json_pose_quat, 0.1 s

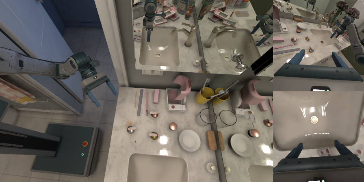R 723 -239 70, 0 0 -100, 0 -100 0, 110. L 549 204 192, 61 -65 -45, -54 -76 36, 95. Camera 726 -31 755, -7 45 -89, 100 9 -3
{"right": {"position": [0.723, -0.239, 0.070], "rotation": [0.002, 1.000, 0.000, -0.001], "gripper": 0.110}, "left": {"position": [0.549, 0.204, 0.192], "rotation": [0.302, 0.835, -0.167, 0.428], "gripper": 0.095}}

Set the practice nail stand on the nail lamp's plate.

{"right": {"position": [0.724, -0.239, 0.069], "rotation": [0.001, 1.000, 0.000, -0.001]}, "left": {"position": [0.583, 0.171, 0.146], "rotation": [0.240, 0.882, -0.125, 0.386], "gripper": 0.068}}
